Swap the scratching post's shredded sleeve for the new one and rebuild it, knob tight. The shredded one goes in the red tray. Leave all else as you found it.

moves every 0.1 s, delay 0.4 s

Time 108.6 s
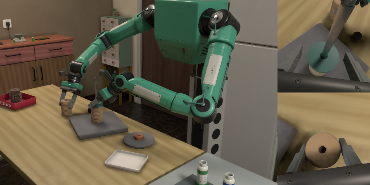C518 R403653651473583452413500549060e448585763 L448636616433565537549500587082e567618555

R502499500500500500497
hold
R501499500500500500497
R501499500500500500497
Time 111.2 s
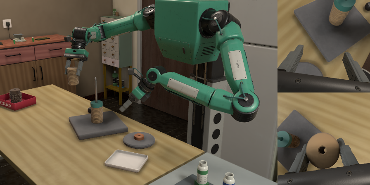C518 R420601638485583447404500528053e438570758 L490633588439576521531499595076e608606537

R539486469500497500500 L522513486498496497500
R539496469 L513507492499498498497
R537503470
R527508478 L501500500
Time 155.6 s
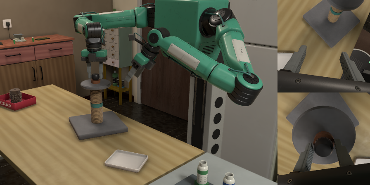C518 R450603616501600500600499500042e426550705 L493593579451583527548500588067e594585523

hold
R501499502500500500494
R501499502500500500494
hold
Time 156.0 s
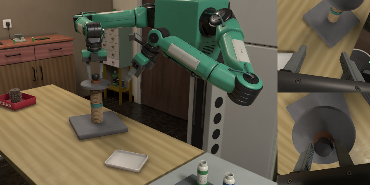C518 R450603615501600500599499512042e426550705 L493593579451583527548500588067e594585523

hold
R501499501500502500500
R501499501500514500494
R501499501500528501500
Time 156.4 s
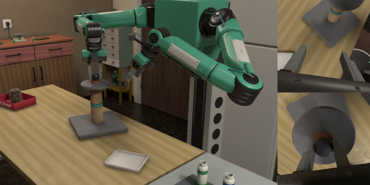C518 R450603616501600500599499512035e426550705 L493593579451583527548500588067e594585523

R501499501500542501500
R501499501501551501500
R501499501501555501500
R501499501501556501500e500500498
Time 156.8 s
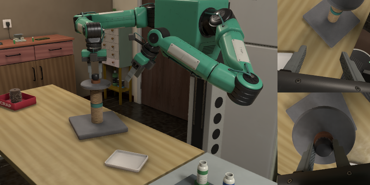C518 R450603616501600500600499491034e426551705 L493593579451583527548500588067e594585523

R501499501501556501500
R501499501502556501500
R501499501502556500500
R501499501502556500500
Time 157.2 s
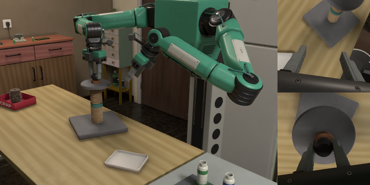C518 R450603616501600499564499423034e426552706 L493593579451583527548500588067e594586523

R501499501502556500500
R501499501502556500500
R501499501502556499500
R501499501502556499500
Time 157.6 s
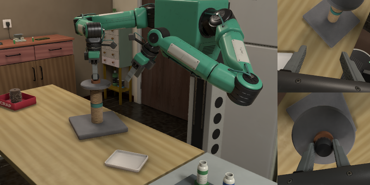C518 R450603616500600498487498401034e426553706 L493593579451583527548500588067e594586523

R501499501502556499500
R501499501502556498500
R501499501501556498500e501503496
R501499501501556498500
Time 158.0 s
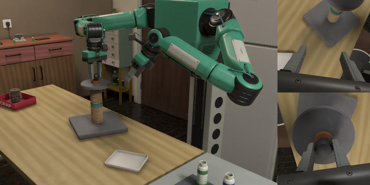C518 R450603616499600498418498443034e426555706 L493593579451583527548500588067e594586523

R501499501501556498500
R501499501500556499500
R501499500500556499500
R501499500500556499500
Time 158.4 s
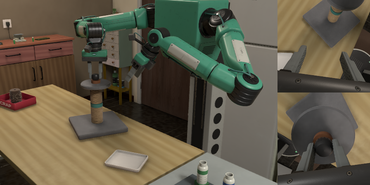C518 R450603616499600500403499522034e426556705 L493593579451583527548500588067e594586523

R501499501500556500500
R501499501500556500500
R501499501500556500500
R501499501500555500500
